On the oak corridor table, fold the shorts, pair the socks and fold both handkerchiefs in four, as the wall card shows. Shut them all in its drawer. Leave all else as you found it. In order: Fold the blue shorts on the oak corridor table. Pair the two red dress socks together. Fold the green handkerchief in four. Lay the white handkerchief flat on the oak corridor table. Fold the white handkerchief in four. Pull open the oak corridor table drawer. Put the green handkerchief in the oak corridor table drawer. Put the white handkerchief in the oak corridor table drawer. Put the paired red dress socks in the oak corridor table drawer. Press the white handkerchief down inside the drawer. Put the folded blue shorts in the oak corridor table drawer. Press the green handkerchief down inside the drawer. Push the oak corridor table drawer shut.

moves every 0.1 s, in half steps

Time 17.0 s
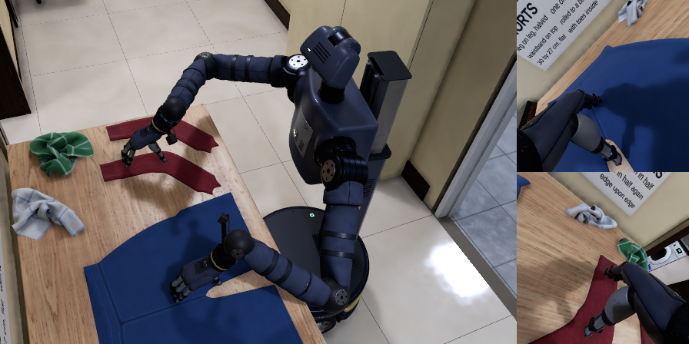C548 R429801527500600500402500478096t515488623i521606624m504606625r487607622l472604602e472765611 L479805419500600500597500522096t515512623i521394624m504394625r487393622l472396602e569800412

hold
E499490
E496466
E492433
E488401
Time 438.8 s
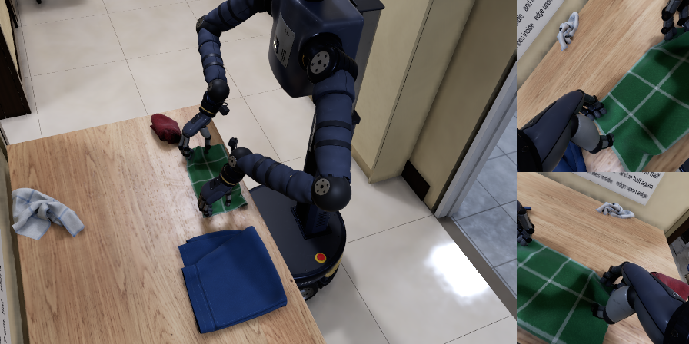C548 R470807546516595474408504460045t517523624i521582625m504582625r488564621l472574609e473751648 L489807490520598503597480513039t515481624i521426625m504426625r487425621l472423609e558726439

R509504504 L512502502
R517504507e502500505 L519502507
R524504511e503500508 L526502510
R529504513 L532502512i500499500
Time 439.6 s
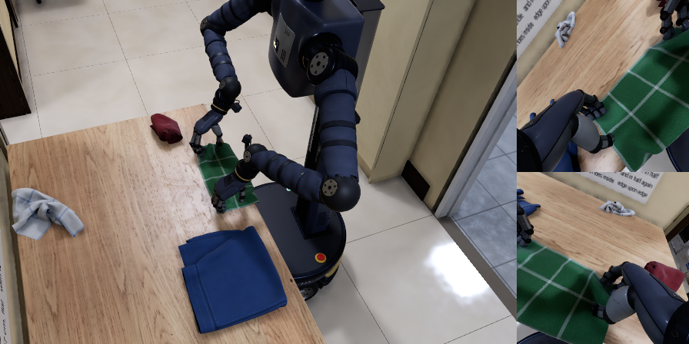C548 R480807550516595473408504460045t517523624i521582625m504582625r488564621l472574609e476753651 L500807495520598503597480513040t515481624i521426625m504426625r487425621l472423609e564725439

R533504515 L535502514
R533504515 L535504514
R533504515e509504510 L535504514
R531506514 L537502515
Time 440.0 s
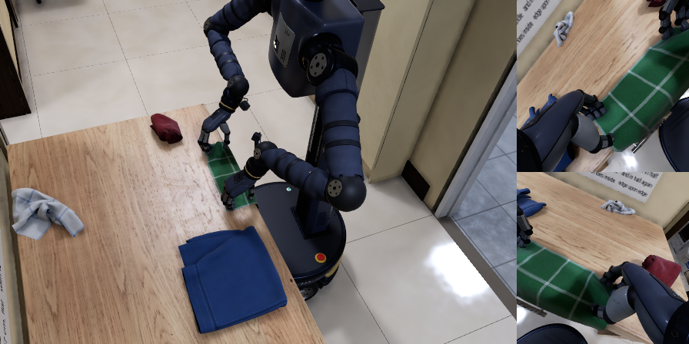C548 R487807553516595473408504460045t517523624i521582625m504582625r488564621l472574609e479754653 L508807498520598503597480513040t515481624i521426625m504426625r487425621l472423609e567724439

R531504514 L535502514
R533504515 L534504513i499500501
R529504513 L532502512
R525504512 L530502512
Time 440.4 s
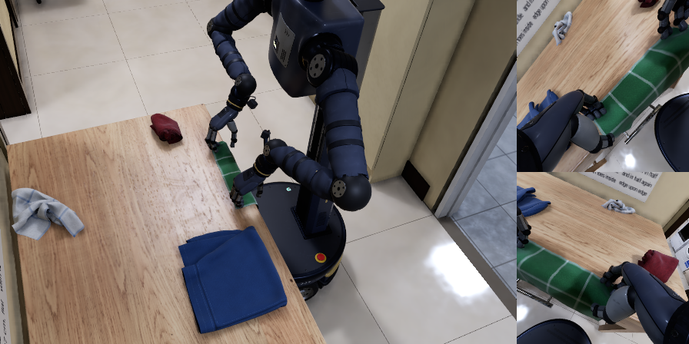C548 R493807555516595473408504460045t517523624i521582625m504582625r488564621l472574609e482756655 L514806501520598503597480513040t515481624i520425626m504426625r487425621l472423609e570724439

R520504508 L522504509
R515504506 L515504506
R509504504 L510504502i501500500
hold
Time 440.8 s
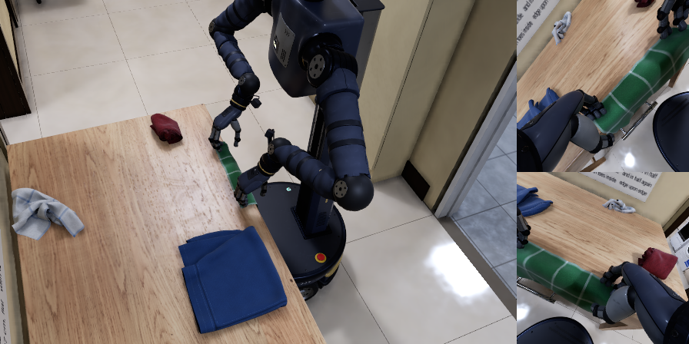C548 R495807556516595473408504460045t517523624i521582625m504582625r488564621l472574609e483757656 L517807502520598503597480513040t515481624i521426626m504426625r487425621l472423609e571724439

hold
L502504501
hold
hold
hold
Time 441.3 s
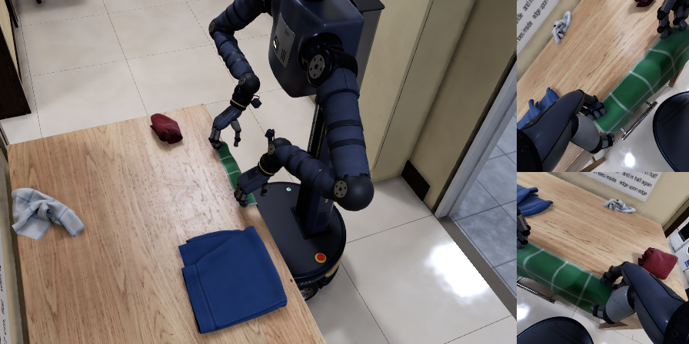C548 R495807556516595473408504460045t517523624i521582625m504582625r488564621l472574609e483757656 L517807502520598503597480513040t515481624i521426626m504426625r487425621l472423609e571724439

R491504496 L491504496i501499500
R478504491 L480504492
R465504486e478488491 L467502485i500498500
R455504483 L458502481i500497500
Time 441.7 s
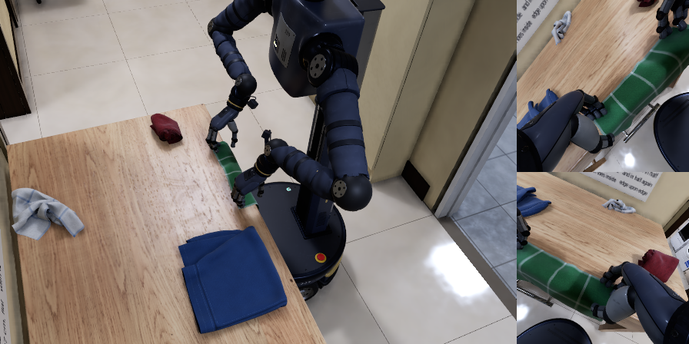C548 R491807555516595474408504460044t517523624i521582625m504580625r488563621l472574609e481756655 L513807500520598503597479513039t515481624i522428625m504426625r487425621l472423609e570724439

R452504481 L454502480i500497500
R453504482 L456502481i500496500
R453504482 L456502481m500499500e475500497
R453504482m499503500 L456502481i499496500
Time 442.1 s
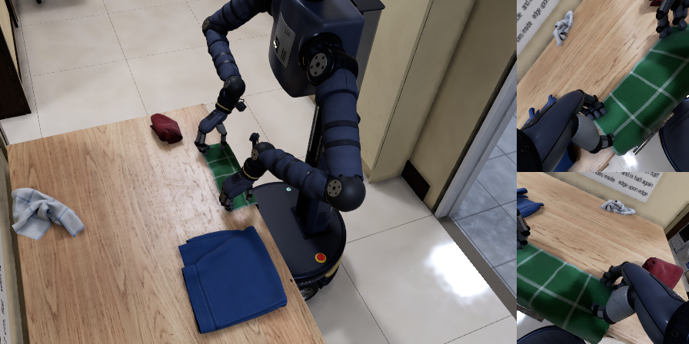C548 R482807551516595474408504460043t517523624i521582625m504580625r488562620l472574609e477754652 L504807496521598503597479513039t515481624i521427625m504426625r487425621l472423609e566725439

R452504481m499503501 L456502481m500498501
R451504483m499505501e477484487 L456502481i500496501
R453504482m499506502 L456502481m501498501
R453504482m500507502 L456502481
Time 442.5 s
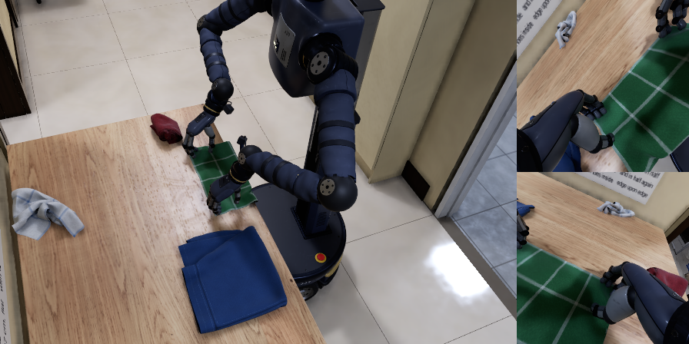C548 R472807547516595474408504460044t517522624i521582625m504581625r488563621l472574609e473751649 L495807492521598503597479513040t515481624i521425625m504426625r487425621l472423609e561725439

R453504482 L456502481
R451504483 L456504481
R451506483 L458504481
R452506481m500504501 L458504481m499499500
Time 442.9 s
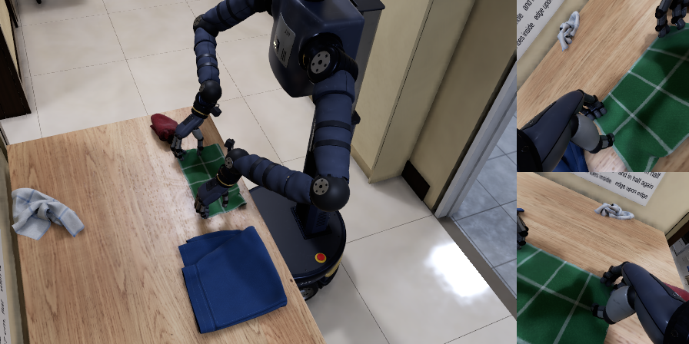C548 R463807543516595474408504460045t517522624i521582625m504583626r488564621l472574609e470749646 L486807489521598503597479513040t515481624i521426625m505426626r487425621l472423609e557726440

R453506482e481486482 L456504481
R452506481m499503500 L457502479
R455506483m498502500 L460504480
R463504485m498502500 L467504485
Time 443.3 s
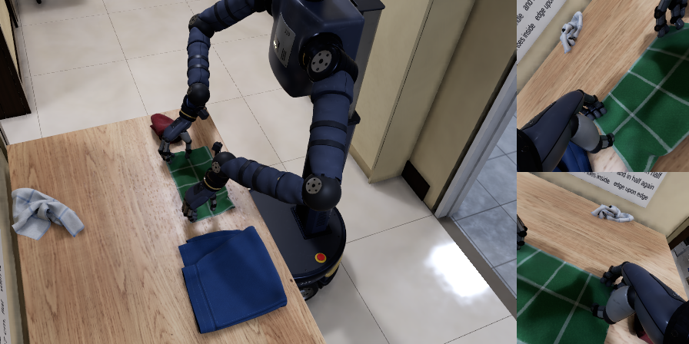C548 R453807539516595474408504460045t517522624i521582625m504582625r488563621l472574609e466747642 L477807485521598503597479513040t515481624i521426625m504425625r487425621l472423609e552727440

R471504491 L474502490
R479504494m500502501 L481502493
R488504498m501502501
Rm502502502
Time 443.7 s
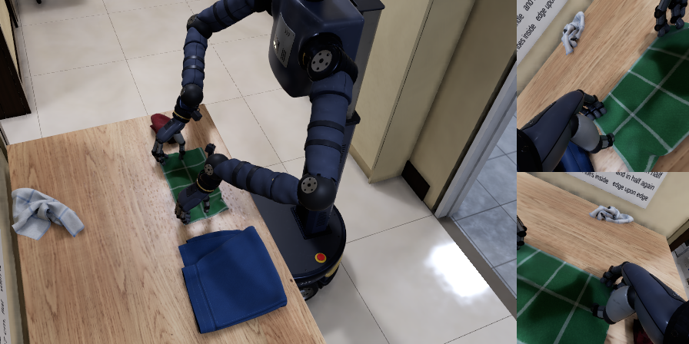C548 R449807538516595474408504460044t517522624i521582625m503581625r488563621l472574609e465746641 L473807483521598503597479513040t515481624i521425625m504425625r487425621l472423609e550727441

Li499497501
R498504499m502503501 L501504498m500501500
Rm501503501
Rm499503500 L501504498
Rm497503499 Li500497500
R500500500m496503499 L501500498
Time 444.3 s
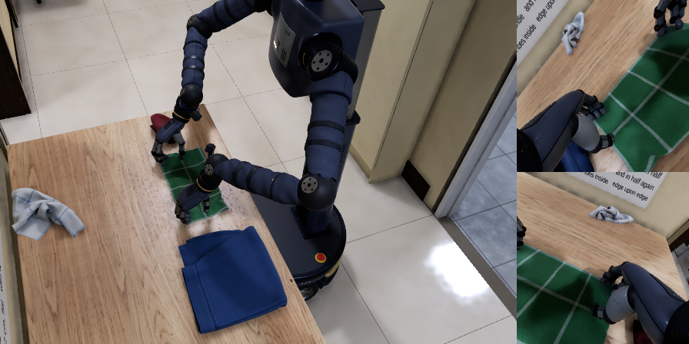C548 R449807538516595474408504461045t517522624i521582625m504583625r488564621l472574609e465746640 L473807483520598503597479513040t515481624i520425626m504426625r487425621l472423609e550727441

R500490500m496501499 L503490499
R500480500m500499500 L502478501i501498500
R500474500m502498500 L500472500i501501500
R499478502 L499478502i500502500
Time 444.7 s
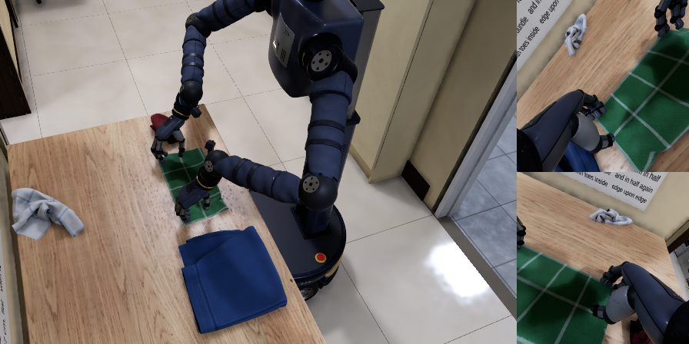C548 R449803538516595474408505461045t517523624i521582625m503583625r488564621l472574609e464745641 L473802483521598503597479513041t515481624i521424626m504426625r487425621l472423609e551726440

R499488502 L499490502i500502500
hold
L500500500i500501500
hold
